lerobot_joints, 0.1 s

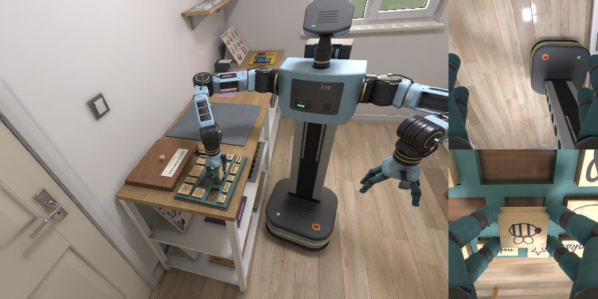R joints 101 66 -112 105 -88 77 31, 458 -311 59, 0 0 -100, -99 -13 0, 41, tips 19 -28 131, 19 29 131, -19 29 131, -19 -29 131. L joints 99 68 -87 113 97 -99 135, 431 286 181, 0 0 -100, 0 -100 0, 112, tips 19 66 131, 19 -66 131, -19 -66 131, -19 66 131. Torso joints 662. Base. Camera 1023 110 777, -65 -42 -64, -45 88 -12
{"right_j1.pos": 101.1, "right_j2.pos": 65.6, "right_j3.pos": -112.0, "right_j4.pos": 105.2, "right_j5.pos": -88.5, "right_j6.pos": 77.2, "right_j7.pos": 31.2, "right_grip.pos": 37, "right_thumb_x.pos": 18.7, "right_thumb_y.pos": -28.3, "right_thumb_z.pos": 130.8, "right_index_x.pos": 18.6, "right_index_y.pos": 28.7, "right_index_z.pos": 131.1, "right_middle_x.pos": -18.6, "right_middle_y.pos": 28.5, "right_middle_z.pos": 130.9, "right_ring_x.pos": -18.6, "right_ring_y.pos": -28.5, "right_ring_z.pos": 130.8, "left_j1.pos": 98.8, "left_j2.pos": 68.0, "left_j3.pos": -87.2, "left_j4.pos": 112.6, "left_j5.pos": 97.3, "left_j6.pos": -98.8, "left_j7.pos": 135.3, "left_grip.pos": 100, "left_thumb_x.pos": 18.6, "left_thumb_y.pos": 66.1, "left_thumb_z.pos": 131.0, "left_index_x.pos": 18.6, "left_index_y.pos": -66.1, "left_index_z.pos": 131.0, "left_middle_x.pos": -18.6, "left_middle_y.pos": -66.1, "left_middle_z.pos": 131.0, "left_ring_x.pos": -18.6, "left_ring_y.pos": 66.1, "left_ring_z.pos": 131.0, "t1.pos": 662.5, "forward.pos": 0.0, "left.pos": 0.0, "turn_left.pos": 0.0}

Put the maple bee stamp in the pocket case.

{"right_j1.pos": 100.7, "right_j2.pos": 65.7, "right_j3.pos": -112.2, "right_j4.pos": 105.4, "right_j5.pos": -88.9, "right_j6.pos": 76.6, "right_j7.pos": 31.4, "right_grip.pos": 23, "right_thumb_x.pos": 18.7, "right_thumb_y.pos": -19.2, "right_thumb_z.pos": 128.9, "right_index_x.pos": 18.6, "right_index_y.pos": 14.2, "right_index_z.pos": 127.6, "right_middle_x.pos": -18.6, "right_middle_y.pos": 14.0, "right_middle_z.pos": 127.4, "right_ring_x.pos": -18.6, "right_ring_y.pos": -13.5, "right_ring_z.pos": 126.9, "left_j1.pos": 98.8, "left_j2.pos": 68.0, "left_j3.pos": -87.2, "left_j4.pos": 112.6, "left_j5.pos": 97.3, "left_j6.pos": -98.8, "left_j7.pos": 135.2, "left_grip.pos": 100, "left_thumb_x.pos": 18.6, "left_thumb_y.pos": 66.1, "left_thumb_z.pos": 131.0, "left_index_x.pos": 18.6, "left_index_y.pos": -66.1, "left_index_z.pos": 131.0, "left_middle_x.pos": -18.6, "left_middle_y.pos": -66.1, "left_middle_z.pos": 131.0, "left_ring_x.pos": -18.6, "left_ring_y.pos": 66.1, "left_ring_z.pos": 131.0, "t1.pos": 662.5, "forward.pos": -0.1, "left.pos": -0.2, "turn_left.pos": 0.0}
